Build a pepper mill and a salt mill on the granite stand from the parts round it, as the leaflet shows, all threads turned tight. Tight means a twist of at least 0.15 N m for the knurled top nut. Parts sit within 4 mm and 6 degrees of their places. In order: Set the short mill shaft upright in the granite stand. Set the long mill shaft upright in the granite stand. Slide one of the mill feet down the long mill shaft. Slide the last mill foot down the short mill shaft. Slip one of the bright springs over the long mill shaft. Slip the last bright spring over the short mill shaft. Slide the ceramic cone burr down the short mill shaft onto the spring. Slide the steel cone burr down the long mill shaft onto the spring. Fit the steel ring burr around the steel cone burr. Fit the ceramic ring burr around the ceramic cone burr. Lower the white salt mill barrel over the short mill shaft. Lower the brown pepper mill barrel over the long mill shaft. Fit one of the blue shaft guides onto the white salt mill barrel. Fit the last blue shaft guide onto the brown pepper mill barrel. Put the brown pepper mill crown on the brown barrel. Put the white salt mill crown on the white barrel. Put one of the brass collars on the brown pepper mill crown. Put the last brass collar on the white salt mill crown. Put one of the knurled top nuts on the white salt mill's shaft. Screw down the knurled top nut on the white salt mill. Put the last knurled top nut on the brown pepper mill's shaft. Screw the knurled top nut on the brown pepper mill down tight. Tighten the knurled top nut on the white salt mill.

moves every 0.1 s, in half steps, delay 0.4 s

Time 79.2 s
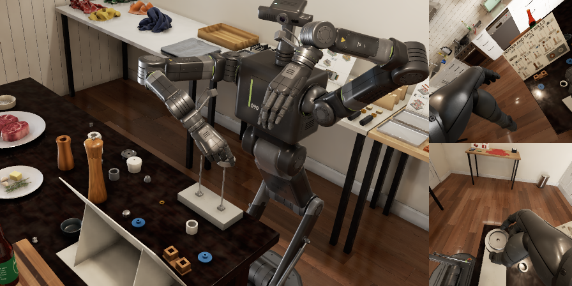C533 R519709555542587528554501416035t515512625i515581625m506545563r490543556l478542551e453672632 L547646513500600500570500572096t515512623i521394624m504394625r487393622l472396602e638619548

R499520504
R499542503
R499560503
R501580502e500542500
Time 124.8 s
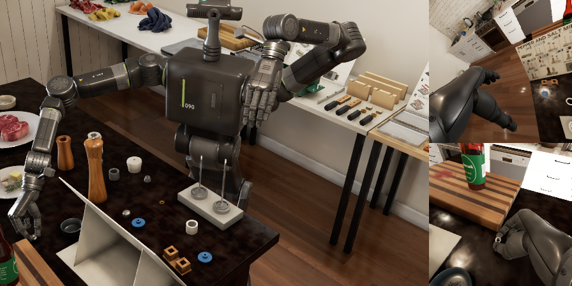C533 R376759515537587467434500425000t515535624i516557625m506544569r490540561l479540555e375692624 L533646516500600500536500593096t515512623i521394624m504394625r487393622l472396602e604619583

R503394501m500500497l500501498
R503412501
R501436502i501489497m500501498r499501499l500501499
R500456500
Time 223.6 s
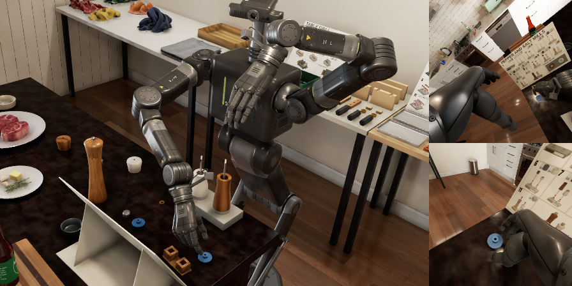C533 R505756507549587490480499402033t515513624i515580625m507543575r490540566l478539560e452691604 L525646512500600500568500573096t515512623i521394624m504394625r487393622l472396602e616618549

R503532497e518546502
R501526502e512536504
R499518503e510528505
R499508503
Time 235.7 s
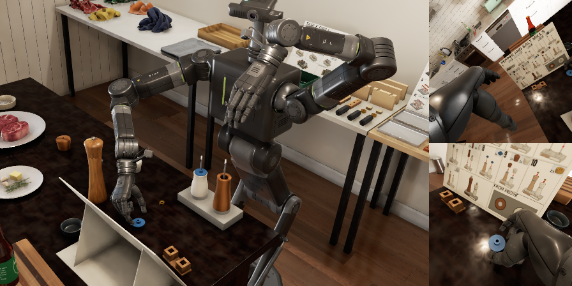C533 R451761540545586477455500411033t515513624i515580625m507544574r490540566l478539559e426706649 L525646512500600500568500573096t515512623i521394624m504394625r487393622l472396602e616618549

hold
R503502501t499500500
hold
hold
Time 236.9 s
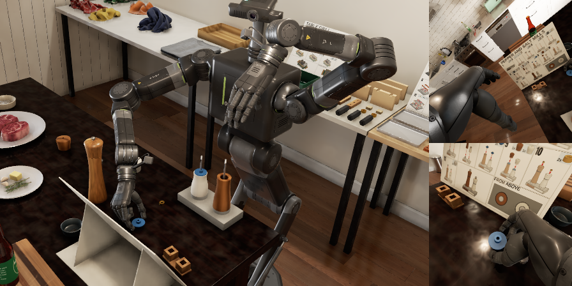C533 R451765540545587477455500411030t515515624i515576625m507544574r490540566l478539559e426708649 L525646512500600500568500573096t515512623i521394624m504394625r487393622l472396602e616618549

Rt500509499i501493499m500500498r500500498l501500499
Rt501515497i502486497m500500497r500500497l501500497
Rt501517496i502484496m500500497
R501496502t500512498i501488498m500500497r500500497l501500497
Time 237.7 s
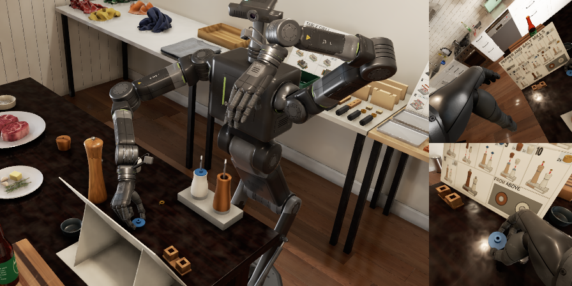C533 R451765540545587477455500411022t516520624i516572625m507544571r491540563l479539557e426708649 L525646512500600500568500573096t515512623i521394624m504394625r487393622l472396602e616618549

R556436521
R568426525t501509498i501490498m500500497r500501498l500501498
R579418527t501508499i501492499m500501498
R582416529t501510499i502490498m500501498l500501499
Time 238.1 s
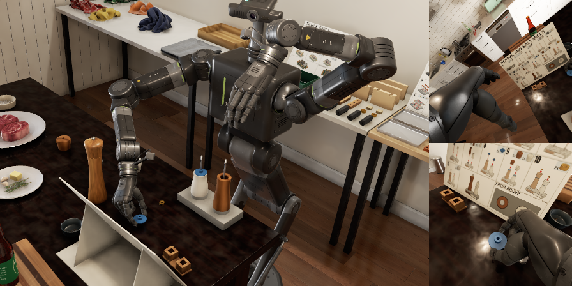C533 R455759541545586477455500411023t515520624i515572625m507544566r490540559l479539554e425705650 L525646512500600500568500573096t515512623i521394624m504394625r487393622l472396602e616618549

R582416529t501511499i502488498r500501499l500501499e496470482
R582416529502498499500t501513498i502487497
R582416529t501515497i502485497r500501499l500501499
R582418529t501517496i502484496r500501499
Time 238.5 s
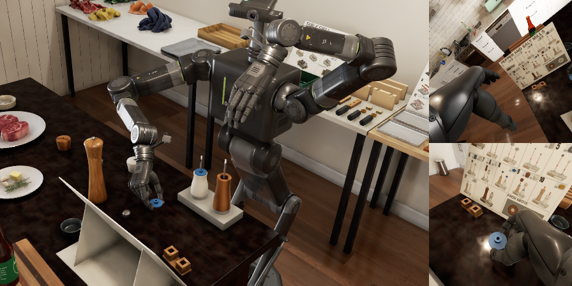C533 R470743546544587477455499411024t515520624i515572625m507545564r490541557l479540552e424702650 L525646512500600500568500573096t515512623i521394624m504394625r487393622l472396602e616618549

R582416529t501518496i502483496
R582418529
R582420529e517450439
R578422528e518444441
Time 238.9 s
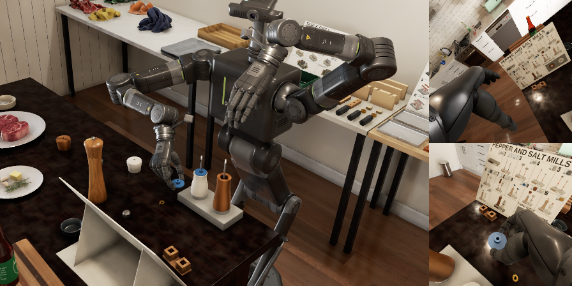C533 R486727551545587478455500411023t515520624i516571625m507545563r490542556l478542551e424696644 L525646512500600500568500573096t515512623i521394624m504394625r487393622l472396602e616618549

R568430525
R554444521
R534470513
R518488509t501515497i501485496r499501500
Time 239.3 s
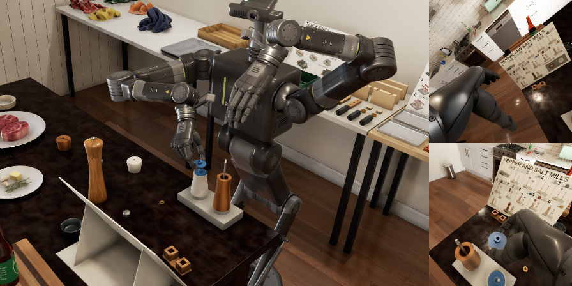C533 R500713556545587478455500411023t515520624i516571625m507545563r490542556l478542551e426690636 L526646512500600500568500573096t515512623i521394624m504394625r487393622l472396602e616618549

R506498504t501510498i501490498m500500499
Rt500507499i500493499
R499500503m499500500
Rm500500501
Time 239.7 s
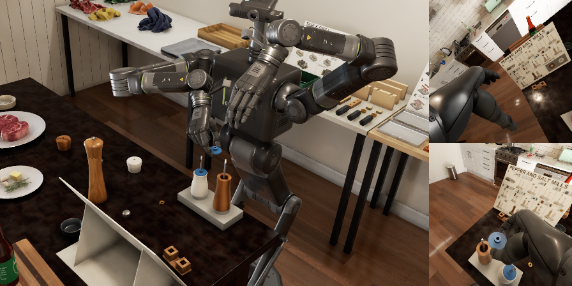C533 R511704559545587478455500411023t515520624i515571625m507545563r490543556l478542551e430681626 L526646512500600500568500573096t515512623i521394624m504394625r487393622l472396602e616618549

Rl501500501
R503498501
R508498497
R516500492
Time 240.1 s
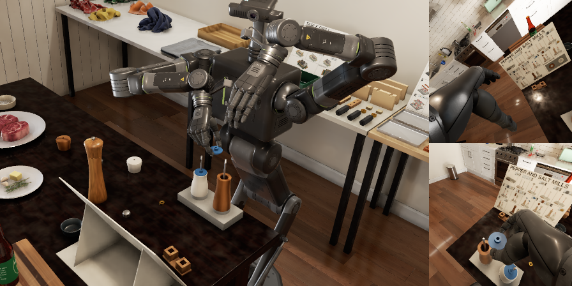C533 R511704559545587478455500411024t515519624i515572625m506545563r489543556l478542551e431681626 L525646512500600500568500573096t515512623i521394624m504394625r487393622l472396602e616618549

R527500486
R533502484
R533504484
R524508490
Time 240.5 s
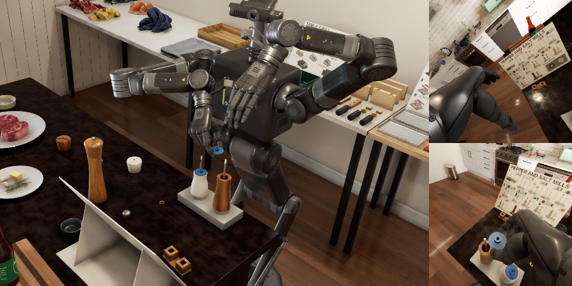C533 R512704558545587478455500411024t515519624i515572625m507545563r489543556l478542551e432681624 L526646512500600500568500573096t515512623i521394624m504394625r487393622l472396602e616618549

R512512498
R501514502
R497514503
R497508503
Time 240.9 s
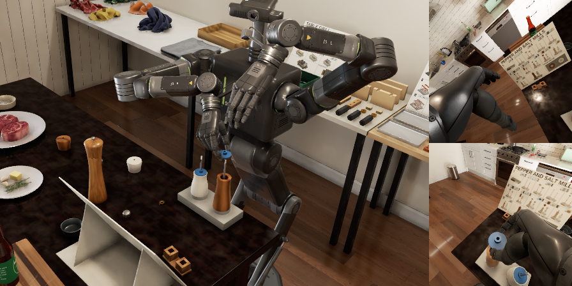C533 R519705555545587478455500410024t515519624i515572625m507545563r489543556l478542551e437682617 L526646512500600500568500573096t515512623i521394624m504394625r487393622l472396602e616618549

hold
hold
hold
hold
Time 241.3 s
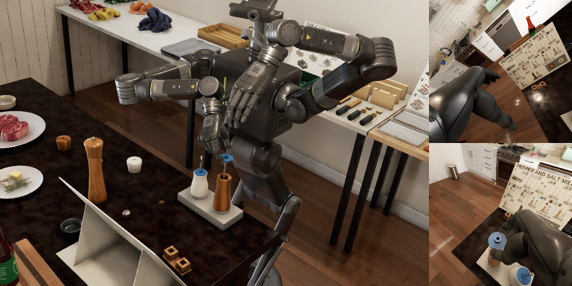C533 R519708555545587478455500411024t515519624i515572625m507545563r489543556l478542551e437683617 L525646512500600500568500573096t515512623i521394624m504394625r487393622l472396602e616618549

R499508503
R499520503
R499540503e498520505
R499556503
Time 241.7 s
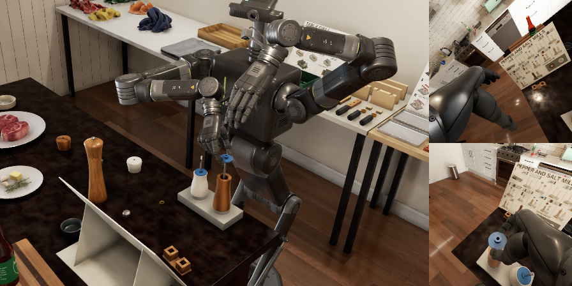C533 R519708555545587478455500411024t515519624i515572625m507545563r489543556l478542551e437684617 L526646512500600500568500573096t515512623i521394624m504394625r487393622l472396602e616618549

R499562503
R499556503
R499540503
R499524503
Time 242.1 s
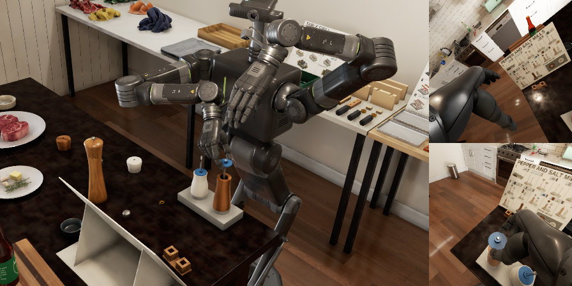C533 R519716555545587478455500411024t515519624i515572625m507545563r489543556l478542551e436688618 L526646512500600500568500573096t515512623i521394624m504394625r487393622l472396602e616618549

R501512504
hold
Rt500510498i502490498
Rt500511498i502488498
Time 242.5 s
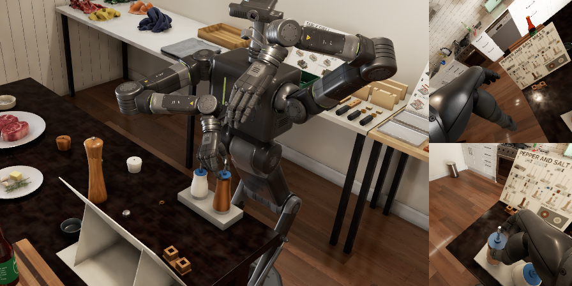C533 R519725555545587478455501411024t515519624i515572625m507545563r489543556l478542551e436694620 L526646512500600500568500573096t515512623i521394624m504394625r487393622l472396602e616618549

Rt500513498i502487497
Rt500507499i500493499
Rt500499500i499500500
Ri500501500
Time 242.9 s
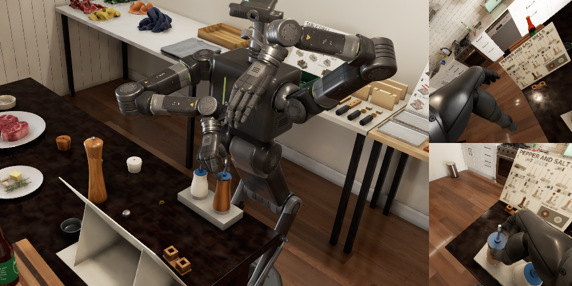C533 R519725555545587477455500411024t515520624i516572625m507545563r489543556l478542551e436695620 L526646512500600500568500573096t515512623i521394624m504394625r487393622l472396602e616618549

Rt500498500i500502500
Rt500498500i500502500
R499500503t500497500i500502500
Rt500495500i500506500m500499504r500498503l500498502
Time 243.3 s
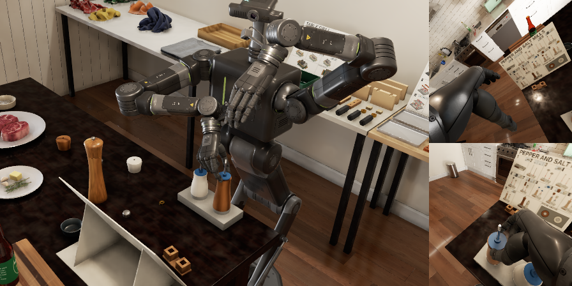C533 R519725555545587477455500411025t515518624i515573625m507545563r489543556l478542551e436695620 L526646512500600500568500573096t515512623i521394624m504394625r487393622l472396602e616618549

Rt500497500i500507500m500499507r500499503l500499503
Ri500504500m500499507r500498506l501498506
Rm500500506r500500504
R497492503i500499500r500500503l500500503
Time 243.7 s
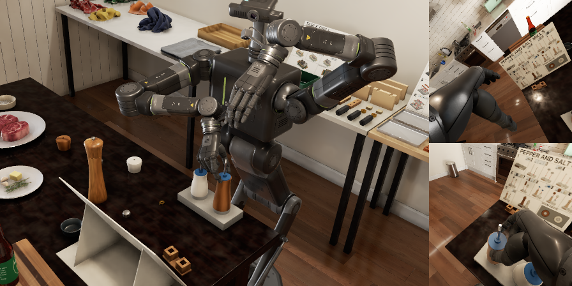C533 R519725555545587478455500411031t515515624i515577625m507544564r489543557l478541552e436695620 L526646512500600500568500573096t515512623i521394624m504394625r487393622l472396602e616618549

R495484504m500500503r500500502l500500502
R487470506r500500502
R479454512e485464512
R465452514500504500500t500494500i500506500r500499501l501500501
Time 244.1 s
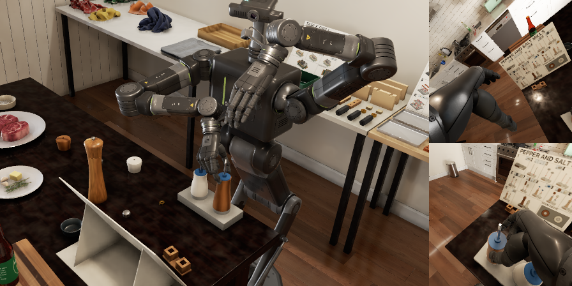C533 R519725555545587478455501411034t515513624i515581626m507544573r490541563l479539558e436695620 L526646512500600500568500573096t515512623i521394624m504394625r487393622l472396602e616618549

R453462512500510500500
R435472514500516500500r500499501
R417474516500522500500
R402474517500526500500t500499500
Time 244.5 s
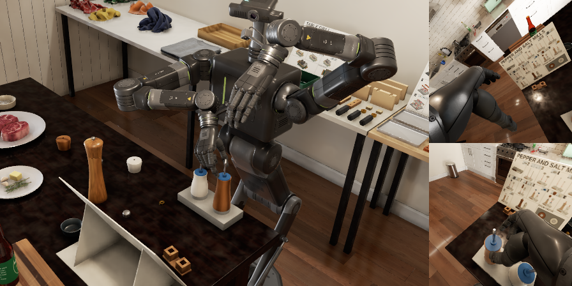C533 R515718557545587477455500411035t515512624i515582626m507543574r490541565l478539559e433689623 L526646512500600500568500573096t515512623i521394624m504394625r487393622l472396602e616618549

R394474518500530500500e467478569
R388472518500530500500
R390472519500530500500
R388474524500530500500
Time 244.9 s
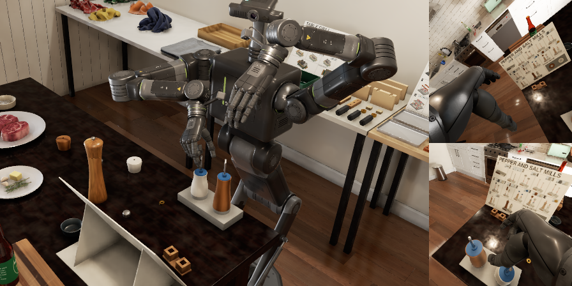C533 R502713559542587472444500417042t515507624i515586626m507543574r490540566l479539560e429687630 L526646512500600500568500573096t515512623i521394624m504394625r487393622l472396602e616618549

R387476529501530502500
R391480534501530502500e482484582
R390482538500530500500
R394484543500530500500
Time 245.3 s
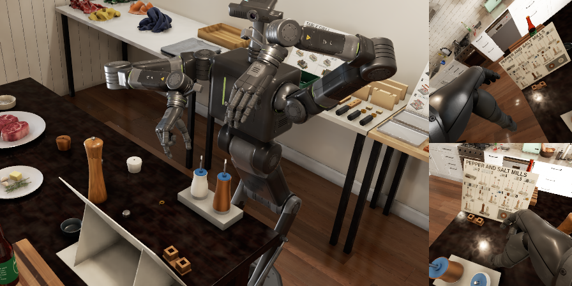C533 R479708562535586464428501430043t515507624i515586626m507543574r490540566l479539560e422684645 L526646512500600500568500573096t515512623i521394624m504394625r487393622l472396602e616618549

R394488548500532500500
R399492552500534500500
R399494556501536502500
R402496559501534502500e507492576
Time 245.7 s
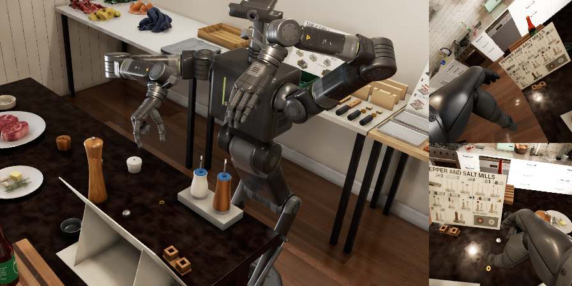C533 R457704568527586458415500447043t515507624i515586626m507543574r490540566l479539560e418681661 L525646512500600500568500573096t515512623i521394624m504394625r487393622l472396602e616618549

R403498563500532500500
R405502567500532500500
R407508568500532500500
R410514569501532502500
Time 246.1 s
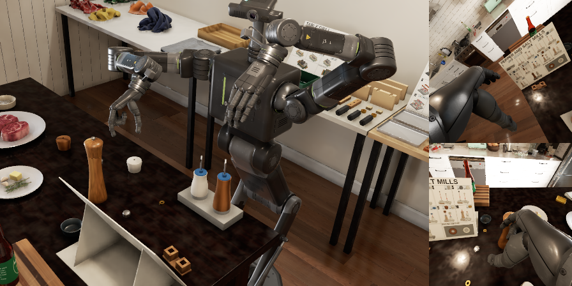C533 R433702580515587452404500471043t515507624i515586626m507543574r490540566l479539560e419681681 L525646513500600500568500573096t515512623i521394624m504394625r487393622l472396602e616618549

R412520571501532502500
R419528573500532500500
R423534576500532500500
R429542576500534500500
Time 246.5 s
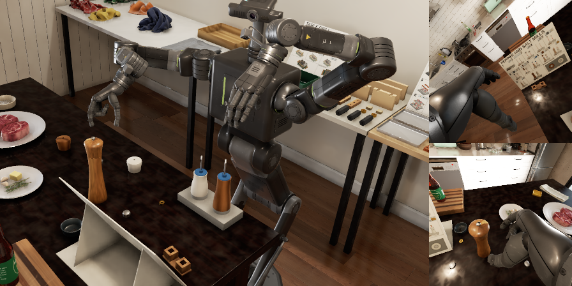C533 R413704594504586450400500493043t515507624i515586626m507543574r490540566l479539560e423681696 L525646513500600500568500573096t515512623i521394624m504394625r487393622l472396602e616618549

R431548577501534502500
R440554576501532502500
R444558577500532500500
R447564578500532500500
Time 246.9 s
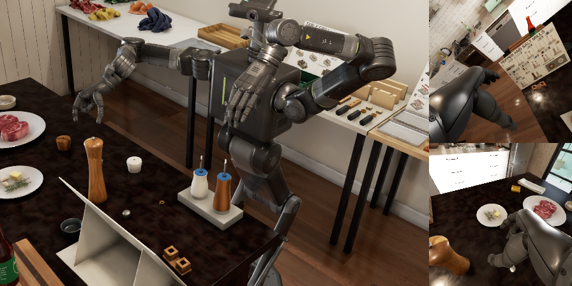C533 R398710607494586450401500513043t515507624i515586626m507543574r490540566l479539560e426681705 L525646513500600500568500573096t515512623i521394624m504394625r487393622l472396602e616618549

R450566577500532500500
R453568578500532500500
R452566576500532500500
R454566573502530499500
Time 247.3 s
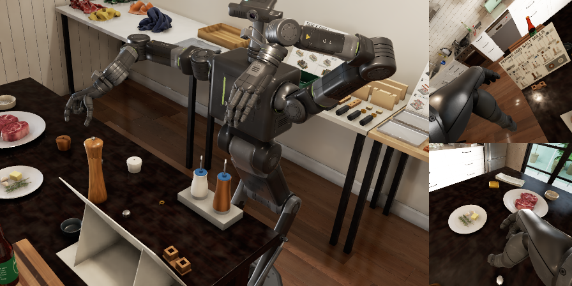C533 R384723625481586453407500538043t515507624i515586626m507543574r490540566l479539560e433681715 L525646513500600500568500573096t515512623i521394624m504394625r487393622l472396602e616618549

R459558565503526501500
R468550554501522502500
R477542538500516500500
R487536524500510500500
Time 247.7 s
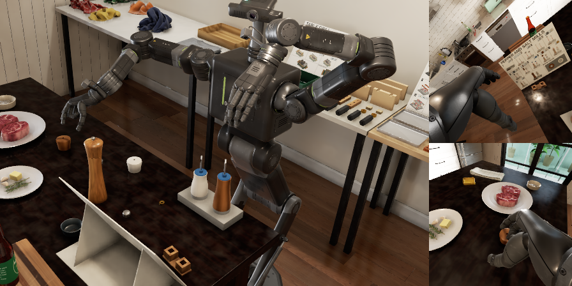C533 R375735639473586457416501555043t515507624i515586626m507543574r490540566l479539560e435681719 L525646513500600500568500573096t515512623i521394624m504394625r487393622l472396602e616618549

R494528508
R498516501
R500506500
hold
